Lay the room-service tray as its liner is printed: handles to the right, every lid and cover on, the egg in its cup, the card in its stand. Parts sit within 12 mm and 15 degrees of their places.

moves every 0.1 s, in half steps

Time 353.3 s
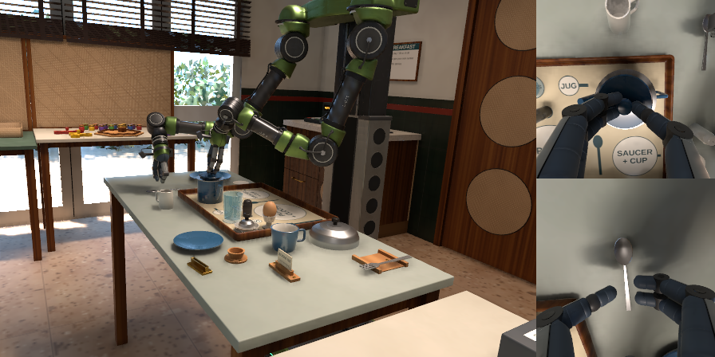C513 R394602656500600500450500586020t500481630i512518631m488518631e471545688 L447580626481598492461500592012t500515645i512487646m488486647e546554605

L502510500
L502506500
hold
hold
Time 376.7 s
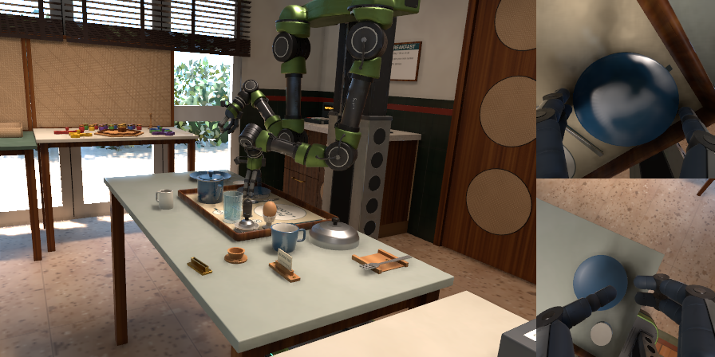C513 R448560739462590521549500587020t500481629i512518630m488518630e525558691 L487605655500600500526500597126t500582641i512419643m488419643e562558607

hold
hold
L504490498
L502480500
L500462502
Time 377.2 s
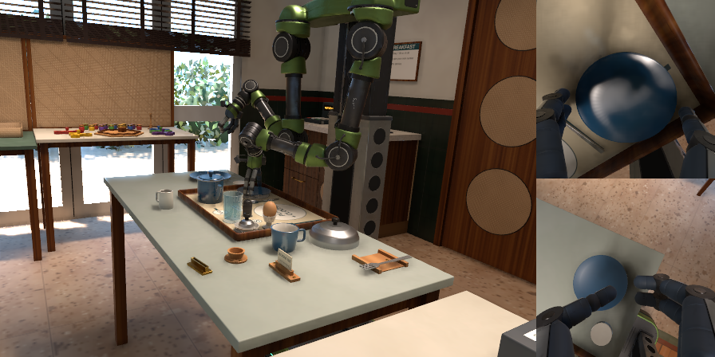C513 R448560739462590521549500587020t500481629i512518630m488518630e525558691 L487604655500600500526500597126t500582641i512419643m488419643e562558607

L495448510
L484442529
L472448550t500499501i500505502m500504502
L462462577t500491504i500513503m500511504
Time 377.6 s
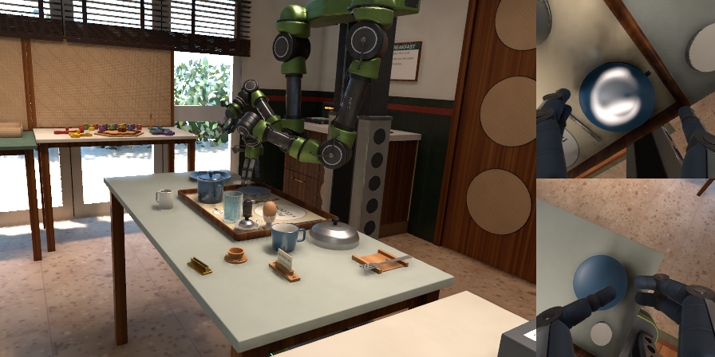C513 R448560739462590521549500587020t500481629i512518630m488518630e525558691 L483594661500600500526500597126t500581642i512421644m488420643e557557609

L455474596i500512503m500511504
L454486610502498500500t500491503i500509502m500509503
L459494614t500489501i500512501m500511501
L467502611t500486501i500514501m500513501
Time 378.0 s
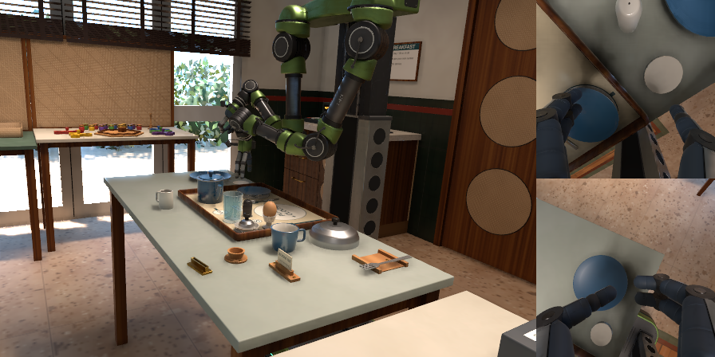C513 R447560739462590521549500587020t500481629i512518630m488518630e525558691 L476592678500600500525500597121t500571645i512433646m488432647e545552619

L476508604t500487500i500513500m500512500
L485518587t500488500i500512500m500511500
L491526565t500489500i500505500m500510500
L497526536t500495500i500505500m500504500
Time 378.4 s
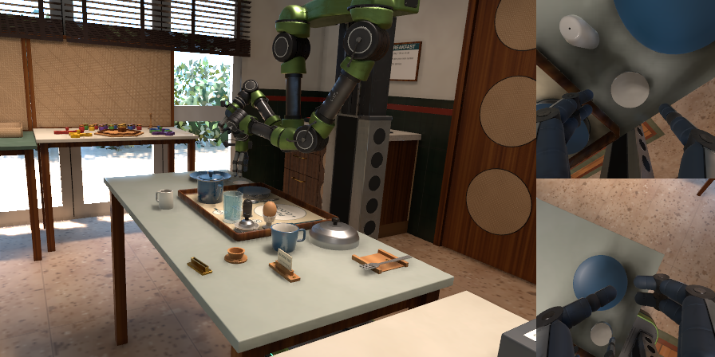C513 R448560740462590521549500587020t500481629i512518630m488518630e525558691 L472596695501600500525500597088t500554646i512448647m488448647e538547628

L499520516t500496500i500502500m500504500
L502512504t500498500i500504500m500501500
Li500501500m500502500
L504502500t500497500i500503500m500502500
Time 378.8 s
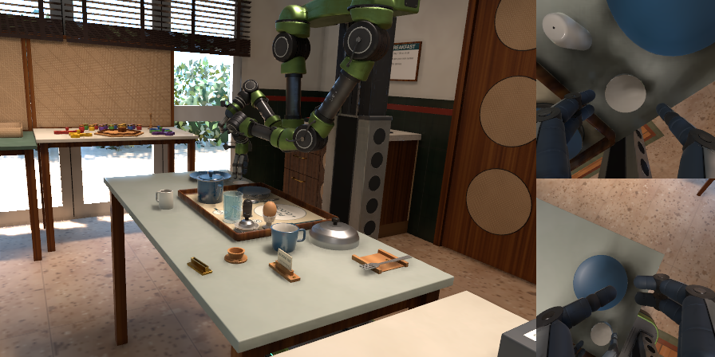C513 R448560739462590521549500587020t500481629i512518630m488518630e525558691 L472598697500600501525499597084t500551646i512451647m488449647e537547629

Lt500499500i500499500
Lm500501500
Li500499500
hold
L502500500
L502506500
L502516500498500500500
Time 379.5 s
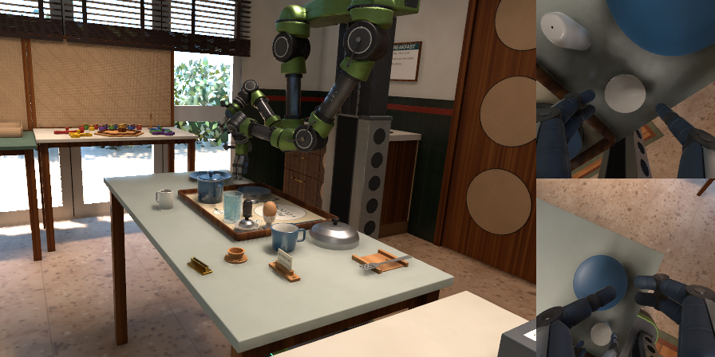C513 R448560739462590521549500587020t500481629i512518630m488518630e525558691 L472598697500600501525499597082t500550646i512451647m488450647e537547629

L502528500
L500536500
L502536500
L502530498
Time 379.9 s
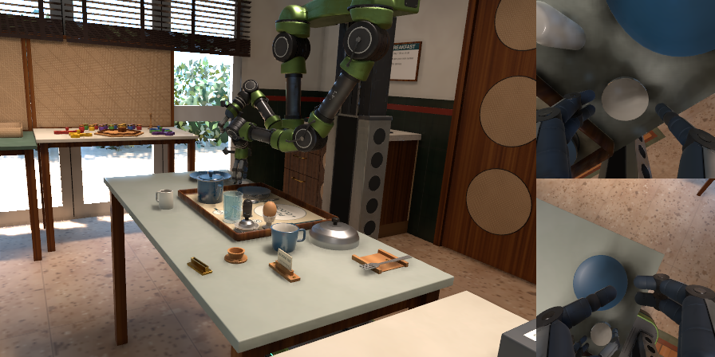C513 R448560739462590521549500587020t500481629i512518630m488518630e525558691 L471604697500600500525500597082t500550646i512451647m488450647e537547629

L502522498
L502514498
L502506500
hold
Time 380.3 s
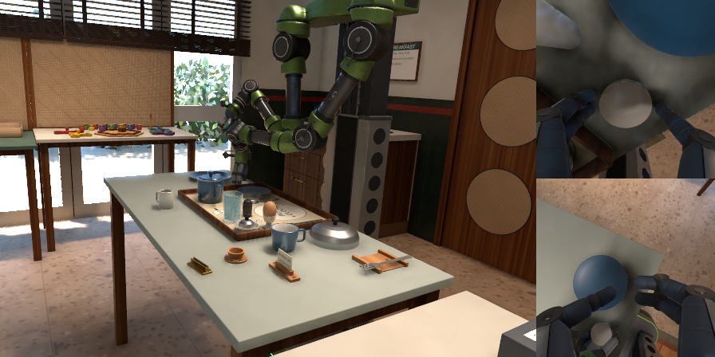C513 R448560739462590521549500587020t500481629i512518630m488518630e525558691 L471607697500600500525500597082t500550646i512451647m488450647e537547629

hold
Lt500495500i500505500m500504500
hold
Li500505500
Lt500495500i500505500m500505500
Lt500495500i500505500m500505500
Lt500495500i500505500m500505500
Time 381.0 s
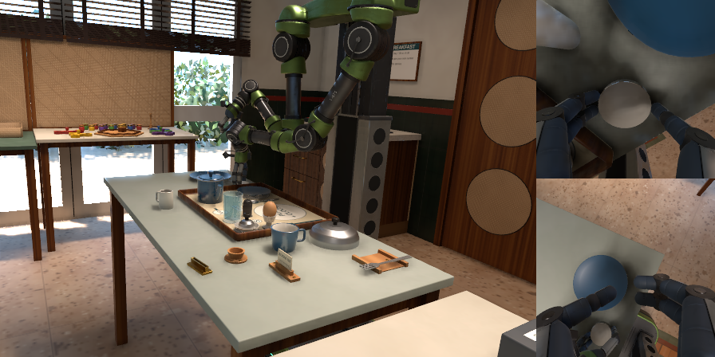C513 R448560739462590521549500587020t500481629i512518630m488518630e525558691 L471607697500600500525500597069t500543646i512457647m488456647e537547629

Lt500495500i500505500m500505500
Lt500500499i500501500m500505500
Lt500501500m500505500
Lt500498500i500501500m500501500
hold
Lm500499500
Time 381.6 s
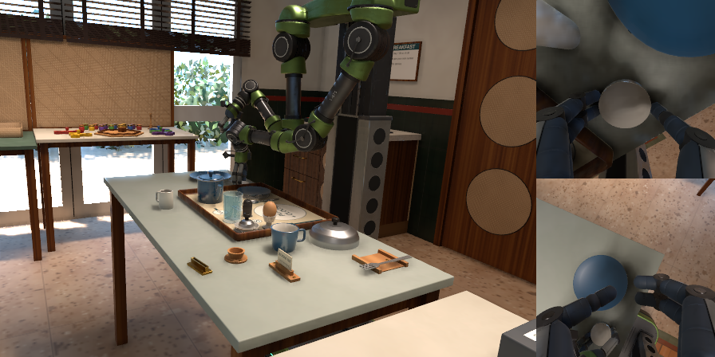C513 R448560739462590521549500587020t500481629i512518630m488518630e525558691 L471607697500600500525500597067t500542646i512458647m488457647e537547629

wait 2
L502490500i500502500m500501500
L502478500
L496452500
L492430495502498500500
